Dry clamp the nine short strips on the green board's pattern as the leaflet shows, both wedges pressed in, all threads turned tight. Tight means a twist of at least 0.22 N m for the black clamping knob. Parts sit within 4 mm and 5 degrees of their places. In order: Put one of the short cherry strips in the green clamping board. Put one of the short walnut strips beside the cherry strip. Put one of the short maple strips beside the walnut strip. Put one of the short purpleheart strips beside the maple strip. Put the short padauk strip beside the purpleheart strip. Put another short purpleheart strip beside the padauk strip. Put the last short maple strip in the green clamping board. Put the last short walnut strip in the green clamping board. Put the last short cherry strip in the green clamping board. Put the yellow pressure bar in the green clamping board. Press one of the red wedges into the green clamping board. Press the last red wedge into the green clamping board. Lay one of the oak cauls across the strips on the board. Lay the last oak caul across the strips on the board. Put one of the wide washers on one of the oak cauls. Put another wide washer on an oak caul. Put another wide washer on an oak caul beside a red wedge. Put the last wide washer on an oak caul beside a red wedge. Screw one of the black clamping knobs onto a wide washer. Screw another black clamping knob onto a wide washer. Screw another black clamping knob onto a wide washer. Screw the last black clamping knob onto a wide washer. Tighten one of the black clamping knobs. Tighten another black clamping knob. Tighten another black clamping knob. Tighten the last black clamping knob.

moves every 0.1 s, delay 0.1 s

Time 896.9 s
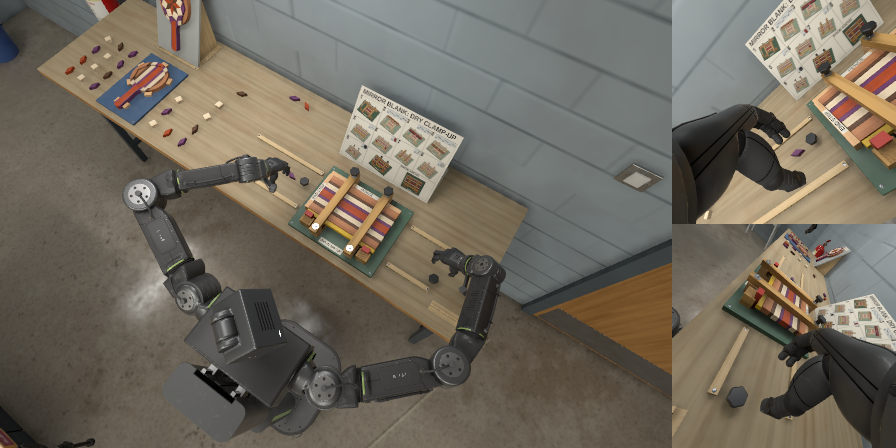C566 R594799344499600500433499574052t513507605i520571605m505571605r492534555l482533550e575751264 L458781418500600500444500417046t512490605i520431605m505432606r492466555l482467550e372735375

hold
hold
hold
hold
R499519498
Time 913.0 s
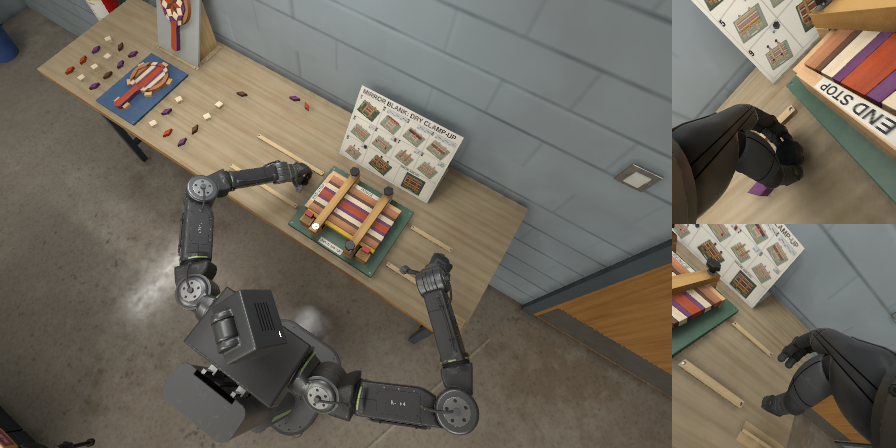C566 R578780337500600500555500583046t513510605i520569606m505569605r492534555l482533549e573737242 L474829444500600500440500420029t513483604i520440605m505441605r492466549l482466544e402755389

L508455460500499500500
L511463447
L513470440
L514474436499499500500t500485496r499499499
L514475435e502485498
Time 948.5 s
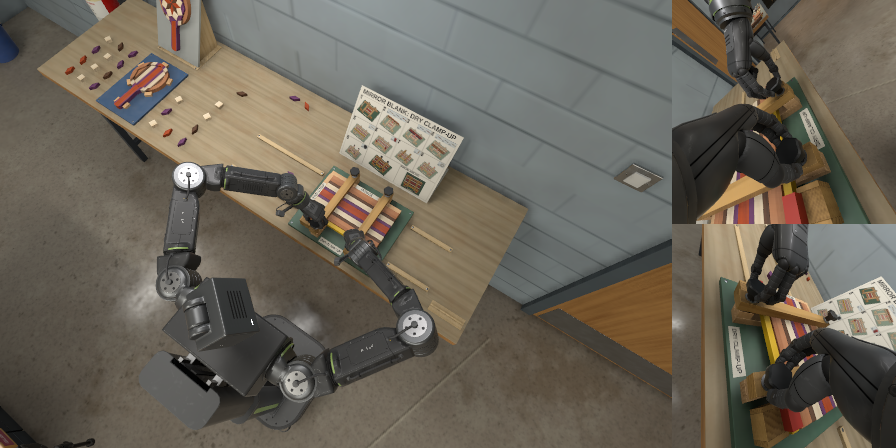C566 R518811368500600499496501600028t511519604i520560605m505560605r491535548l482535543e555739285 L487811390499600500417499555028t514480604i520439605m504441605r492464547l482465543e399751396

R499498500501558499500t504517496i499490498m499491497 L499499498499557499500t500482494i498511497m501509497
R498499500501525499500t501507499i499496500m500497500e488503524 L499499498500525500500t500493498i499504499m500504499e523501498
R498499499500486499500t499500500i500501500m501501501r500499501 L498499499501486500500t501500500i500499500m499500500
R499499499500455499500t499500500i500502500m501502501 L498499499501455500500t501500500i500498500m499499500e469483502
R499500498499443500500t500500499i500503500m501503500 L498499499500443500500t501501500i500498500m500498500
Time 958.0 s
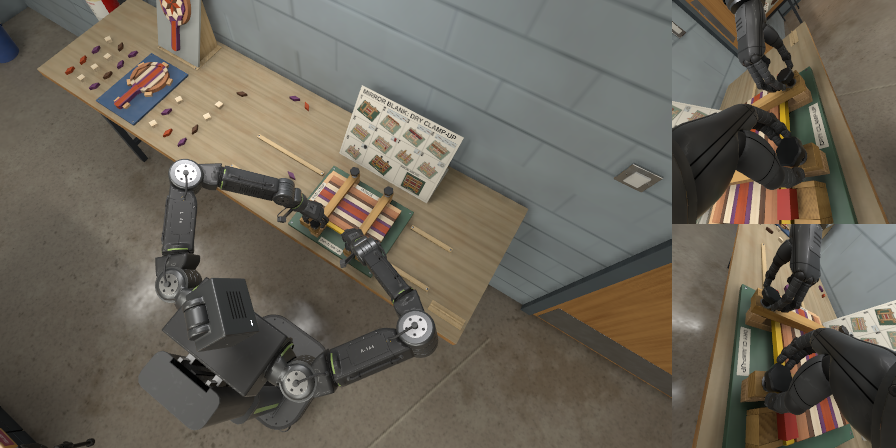C566 R518811368501600499455501589040t511513604i520566606m505566606r492534551l482533545e556741283 L487811390499600501401499514040t513487605i520433605m505434606r492467551l482467546e396738394

R498499499500448501500r500501503 L500499498500448499500r499499503
R498499500500443501500t501504500i500496500m500496500r500500502l501499503 L500498500501442498500t500495500i500504500m500504500l500499503
R498500500500440501500t501505500i500494500m500494500 L501498500501439498500i500505500m500506500l500499502e528508501
R499500499500444501500i500494500e479511542 L501498500501444498500t500495500i500505500m500506500
R499499499500462501500t500504500i500495500m500495500 L501498499501463499500t500495500i500505500m500505500
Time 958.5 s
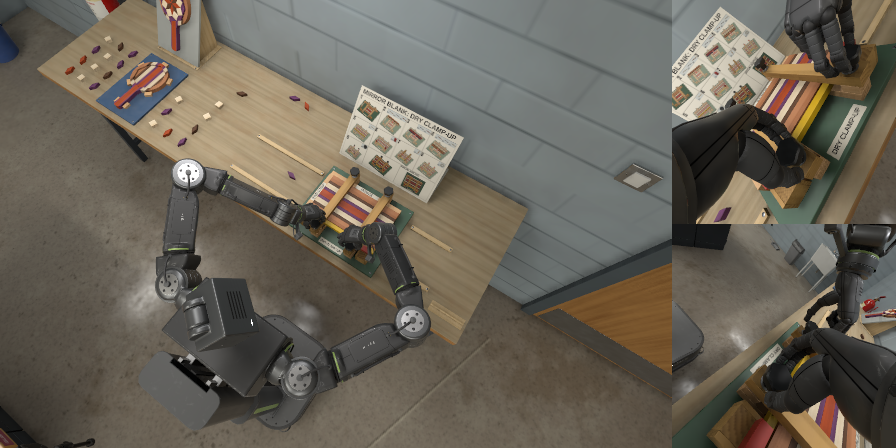C566 R518811368501600500403501522032t513516604i520561606m506561606r492534555l482532550e552756295 L487811389500600499425499434032t513483605i520438605m506439606r491466555l482467550e402740394

Rt500508499i499496499m500496499l500500499 L500498499501482500500t501492498i500503499m499504498
R499499498t501520495i498490497m499491496r500500498l500500498 L499499499501494501500t504478494i499508498m499509496r500500498l500500498
Rt502531489i498485495m499486494 Lt505468488i498513496m499514494l501500498
Rr500500497l501500498 Lt505468488i498514496m500514494r500500498
Rt502532488i498484495m500485494l501500498 L500498499t505467488i498515496m500515494r500500498l501499498
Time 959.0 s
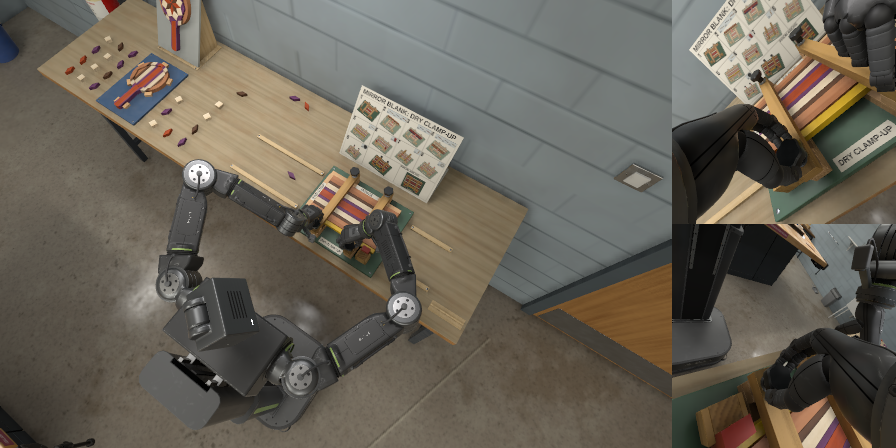C566 R518811368500600500400500498028t513518604i520559605m504559605r492534553l482532549e550755299 L487811389500600500443500418028t512482604i520440605m505441605r491466554l482467548e406740394

R499499499500506500500t502530489i498485496m500486495r499500498 L500498499500506500500t505469488i499515496r500500498
R499499499500524500500t502528490r499500498l500500498 L500499499500525500500t505471489i499514496m499514495r500500498l500500498
R499499499501543499500t502526492i498487497m501488496r500500498l500500498e516491470 L500499499500544500500t505474492i499512497m499512496r500500498l500500498e472498501
R499499499501556500500t501522494i498489498m501490497r500500498 L500499499500556500500t504478494i499510498m500510497r500500498
R500499499501559500500t501519495i498491498m500492498r500501498l500501498e514476465 L499499498500559500500t503480495i499509498m500509497r500500498l500500498
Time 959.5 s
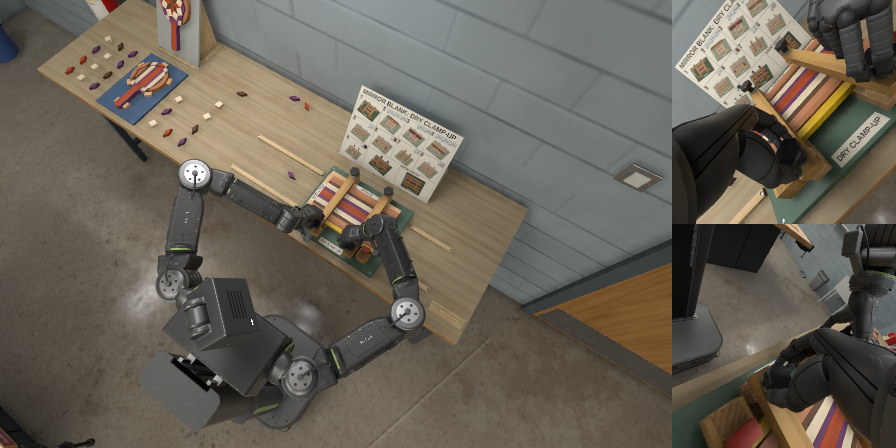C566 R518811368501600499402501522028t512518604i520559605m505559605r492534550l483533546e553754294 L487811389499600500426499433028t512481604i520440605m504441605r491466551l482467546e401740394

R500499499501556501500t501515496i499493498m500493498r500501498 L499499498499556500500t502483495i499509498m500508497r500499498
R500499499501552501500t501512497i499494498m500495498 L500499499499552499500t502485496i499509498r500499498l500499498e493505501
R499499498501550501500r500501499l500501499e497467494 L501499499499549498500t502485496i499510498r500499498
R499499498500549501500t501518495i498491498m500492497e498483497 L500499499499549498500t502478493i499513497m501513496
R498499498500550501500t502525492i498486497m500487496 L499499499500551499500t502473491i499515496m500514495r500499499l500499500
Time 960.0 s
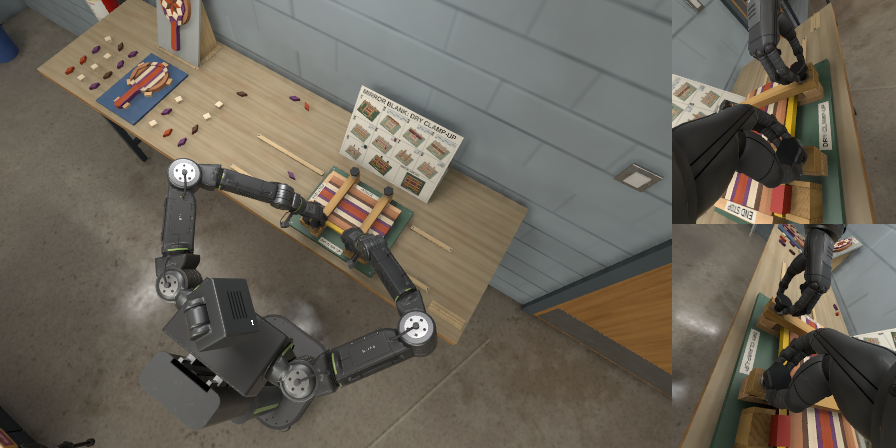C566 R518811368501600499450501587029t512518604i521560605m505560605r492535548l482534544e556741284 L487811390499600500400499509029t513481604i519439605m504440605r492465548l482466543e395740394

R499499499501554500500t504529490i498484496m499485495r499501499l500501499 L499499498500555499500t502473490i499516496m500514495
R500499499502559500500 L499499497500558500500
R500499500502561499500t505526491i497485496e489507530 L499499498499561500500t501474491e544521499
R500498500501550499500t503517496i498490498m500490497e487500530 L499498497499550500500t501483495i499510498m500509497e541508497
R499498500500513499500t500505499i500498499m500498499 L498498498500513499500t501496499i500502499m500503499
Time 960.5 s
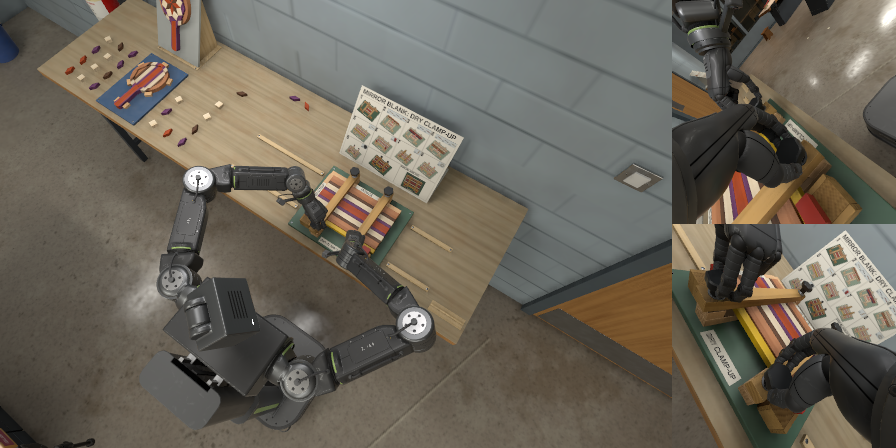C566 R518811368500600500536500593027t511519604i521559605m505560605r491536547l482535542e553741290 L487811390500600500446500584028t513480604i520439605m505440605r492464547l481465543e407755395

R499499499500476499500t499500500i500501500m500502500e504496488 L498499498501475500500t501500500i500499500m500499500e482490503
R499499498499451500500t499500499i500502500m500503500 L498499499501449500500t501500500i500498500m500498500
R499499498500443500500t499500499i500503500m501503500 L498498499500442500500t502501500i500498500m500498500e465475500
R500499499500444500500t500498500i500502500m501502500 L499498499500443499500t502501500i500497500m500498500
R501498501501447500500t500496500i500504500m500503500 L499499499500447499500t501503500i500496500m500497500
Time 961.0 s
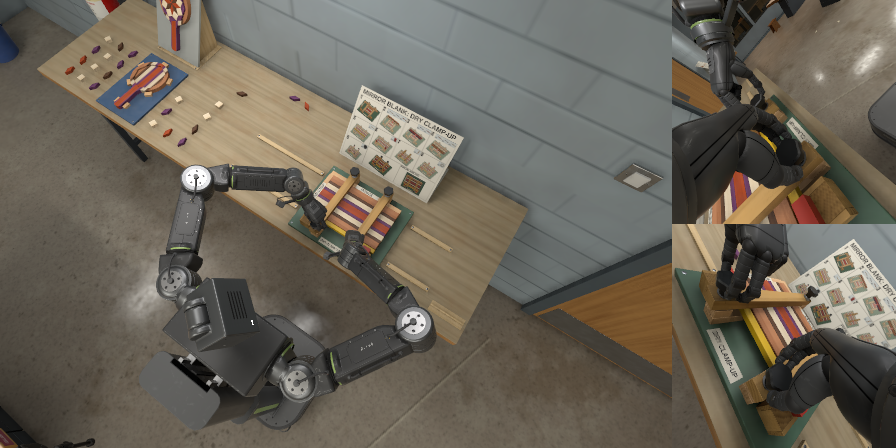C566 R517811367501600498494502600033t510517604i521562605m505564605r491536547l482535542e555739284 L487811390499600500416499554033t513483604i520436605m505437605r492464547l481465543e397747395

R501498501502451501500m500503500e506524496 L500499499500450499500i500497500
R501498501502453501500i500502500m500501500r500500501l500500501 L499498497500453499500t499503500i499500500r500500502l500500502e502469494
R501499499501453502500t501499501i499500500m500499500r501498503l500499503 L499498497500454499500i500501500r500501503l501502504e501490498
R500500499500449501500t502500501r501498505l501497504 L500499497501450499500r500503504l501503504
R498500500500443501500t502503501i499497500m500497500r500498507l501498506 L500498500501444498500t499497500i500502500m501503500r500502507l501502505
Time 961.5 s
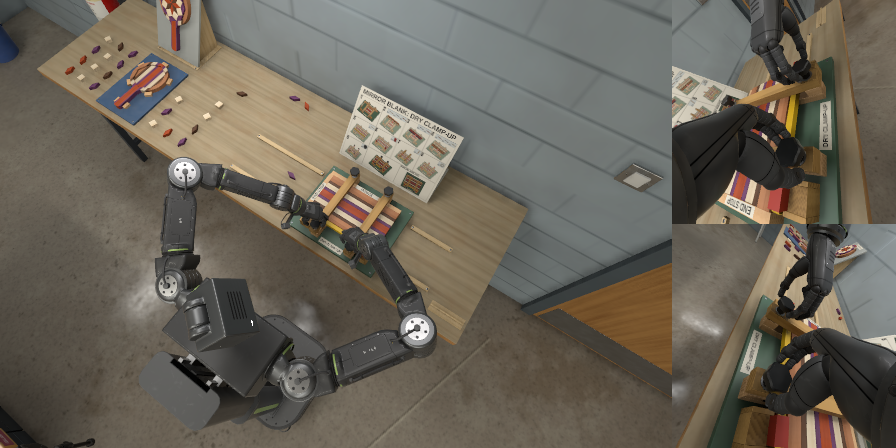C566 R518811368501600500429501571040t511513604i521565605m505566605r492535549l481534544e556750285 L487811389498600500401498483039t513486604i520434605m505435606r492465550l482466546e396737394

R498499500500440501500t501505500i499495500m500495500 L501498500501440498500t499495500i500505500m501505500
R498499500500445501500t501505500i500495500m500495500r500500503l500500503e480512540 L501498500501445498500m500505500e530506500
R498499499500479501500t501505500i500495500m500495500 L501498499501479499500t500496500i500505500m500505500
R499499499500518500500t500506499i500497499m500497499 L500499498501518500500t501500500i500502500m500502500
R499499498500547499500t500519495i499492498m500493497r500501498l500501498e514483470 L499499498501547500500t502487498i499505499m500505498r500500499l500500499e475495500
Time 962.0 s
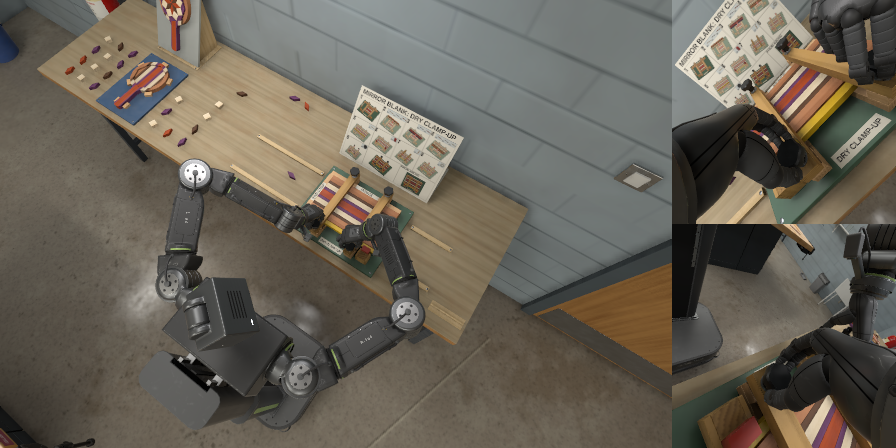C566 R518811368500600500401500511031t514517605i520561606m505561606r492534555l482533550e552756296 L487811390500600499433499426032t511484605i520439605m505440606r492467556l482467550e403739394

R499499498500558499500t502530489i498487496m500487495r500500497l501500498 L498499498500557500500t503474493i499509498m500510496r500500497l500500498
R499499499501556500500t504531488i498485496m500486495l501500498 L498499499500556499500t502467488i499514496m499515494
R499498499501552501500t505531488i498484496m500484494r500500498l501500498e502464484 L499499500500552499500t502470488i499515495m499517493r500500497l501500498e492501500
R499498499501549501500t505530489r500500498e497463493 L500498501500549498500i498517495m500519493l501499498
R498499499501548501500t504528490i497485496m499486495r500500498l500500498e495470499 L500498501499548499500t502472490i498516496m500518494r500500498
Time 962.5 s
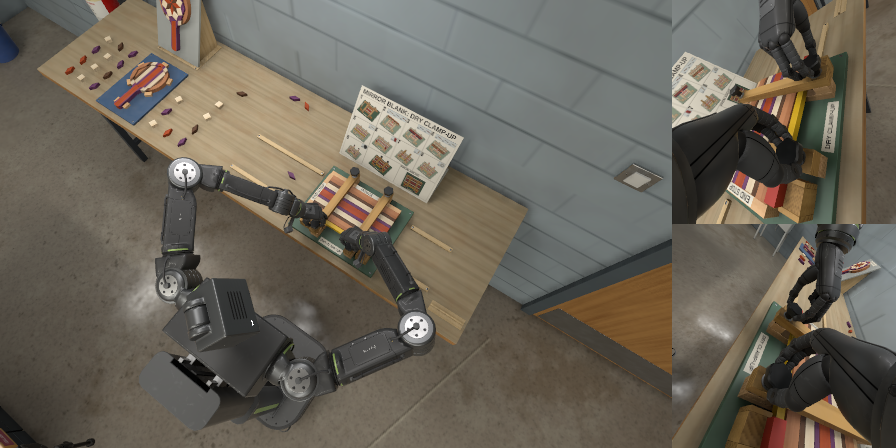C566 R518811368501600499441501580027t512520604i521560605m506560605r492534552l483533547e556742284 L487811389498600501400498498028t513480604i520440605m504440605r492467552l483467547e395738394

R498499499500549500500t503524492i497487497m499488496r500500498l500500498 L500498500499549499500t501473491m500517494r500500498l500500498
R498499499500552500500t503520494i498489497m499490497r500500498 L499498499499553499500t499475492i498514497m500514495r500500498l500500498
R499499500501557500500t504517495i498491498m500491497r500500498l500500498 L499499499499558499500t497480494i498511498m500512496r500500498
R499498500502560500500t504515496m500492498r500501498l500501498 L499499499498561499500t497483496i499509498m500510497r500499498l500499498
R499498500502558499500t503512497i498493498m500493498l500501499e487504531 L499498499498558499500t497488497i499507498m500508497e546514497
